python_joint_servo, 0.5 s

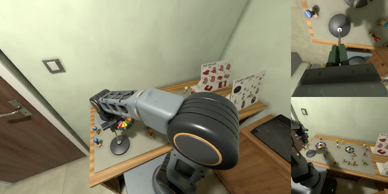R joints -34 -4 119 0 64 -164, 339 186 218, 0 0 -100, 30 -95 0, 8. Torso joints 489. Base. Camera 18 136 674, 70 -27 -66, -37 -93 0
arm.servo_j([-0.586, -0.069, 2.082, 0.000, 1.124, -2.864])
arm.gripper.move(0.008)
torso.move(0.489)
base.move(0.000, 0.000, 0.000)

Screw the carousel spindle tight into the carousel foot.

arm.servo_j([-0.588, -0.068, 2.081, -0.003, 1.124, -2.320])
arm.gripper.move(0.000)
